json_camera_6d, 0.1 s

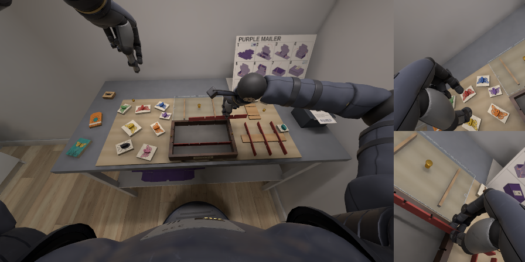R 127 -69 566, 0 65 76, -4 -76 65, 0, tips 15 40 124, 24 52 126, 7 53 125, -10 43 56, -22 42 51. L -156 -180 347, 0 58 81, 7 81 -58, 14, tips 15 -26 124, 15 -66 126, 6 -44 74, -10 -40 66, -21 -39 60. Base. Camera 525, 0 -58 -81
{"right": {"position": [0.127, -0.069, 0.566], "rotation": [-0.999, 0.032, -0.023, -0.039, -0.760, 0.649], "gripper": 0.000, "thumb": [0.015, 0.040, 0.124], "index": [0.024, 0.052, 0.126], "middle": [0.007, 0.053, 0.125], "ring": [-0.010, 0.043, 0.056], "little": [-0.022, 0.042, 0.051]}, "left": {"position": [-0.156, -0.180, 0.347], "rotation": [0.998, -0.053, 0.038, 0.065, 0.811, -0.581], "gripper": 0.014, "thumb": [0.015, -0.026, 0.124], "index": [0.015, -0.066, 0.126], "middle": [0.006, -0.044, 0.074], "ring": [-0.010, -0.040, 0.066], "little": [-0.021, -0.039, 0.060]}, "base": [0.000, 0.000, 0.000]}

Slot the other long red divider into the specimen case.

{"right": {"position": [0.083, -0.051, 0.562], "rotation": [-0.999, 0.031, -0.024, -0.039, -0.748, 0.662], "gripper": 0.000, "thumb": [0.017, 0.055, 0.117], "index": [0.022, 0.045, 0.122], "middle": [0.006, 0.045, 0.121], "ring": [-0.010, 0.044, 0.055], "little": [-0.021, 0.041, 0.052]}, "left": {"position": [-0.157, -0.180, 0.347], "rotation": [0.998, -0.053, 0.037, 0.065, 0.811, -0.582], "gripper": 0.014, "thumb": [0.015, -0.026, 0.124], "index": [0.015, -0.067, 0.126], "middle": [0.006, -0.044, 0.074], "ring": [-0.010, -0.040, 0.066], "little": [-0.021, -0.039, 0.059]}, "base": [0.000, 0.000, 0.000]}
